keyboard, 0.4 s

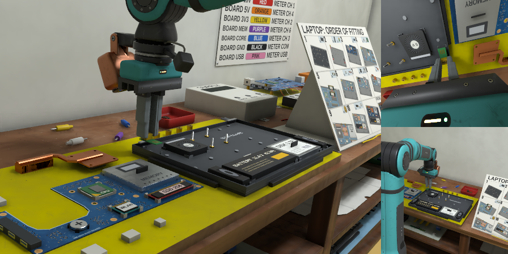R -54 222 765, 0 100 -1, -62 -1 -78, 15. Camera 1086, 3 27 96, 100 -10 0

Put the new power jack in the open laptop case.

> x15
